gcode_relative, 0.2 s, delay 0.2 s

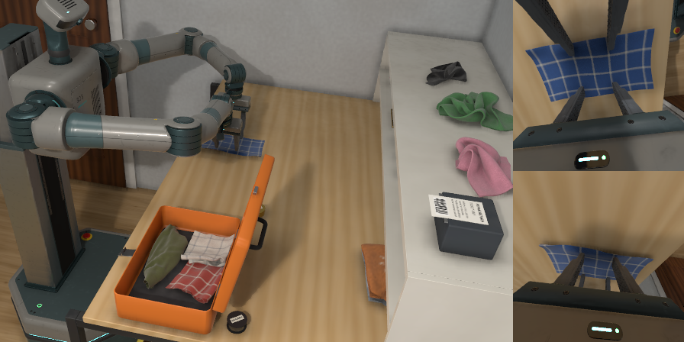R 530 275 29, 0 45 -89, -100 1 0, 68. L 528 372 26, 0 -2 -100, -100 0 0, 68. Base. Camera 871 -1343 1068, -11 81 -57, 98 18 6

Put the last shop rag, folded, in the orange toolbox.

T1 G91 G1 X0.0 Y-0.2 Z-0.9
